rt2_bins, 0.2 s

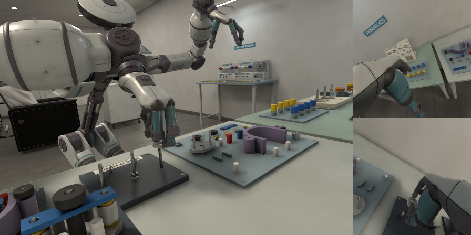R 656 -335 77, 3 -2 -100, 89 -46 4, 16, tips 24 32 134, 26 82 136, 8 56 79. L 539 380 347, 0 0 -100, -100 0 0, 119, tips 22 14 152, 30 -130 154, 6 -130 154. Camera 940 -677 241, -55 80 -23, 83 55 -7

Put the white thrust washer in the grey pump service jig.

0 106 107 135 128 128 144 254 128 128 128 128 128 128 128 128 128 128 128 128 128 128 128 0 128 128 128 128 128 128 128 128 128
